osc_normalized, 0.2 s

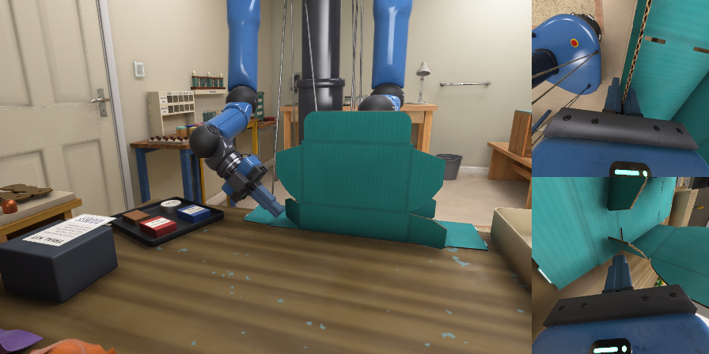R 482 -28 39, 13 77 -63, -3 63 77, 0. L 364 164 15, 1 -2 -100, 100 -7 1, 7. Base. Camera 1119 135 288, -93 -27 -26, -27 96 -2

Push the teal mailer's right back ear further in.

[-0.103, 0.062, -0.004, -0.080, -0.048, -0.179, 0.99, 0.000, 0.000, 0.000, 0.000, 0.000, 0.000, 0.99, 0.000, 0.000, 0.000]
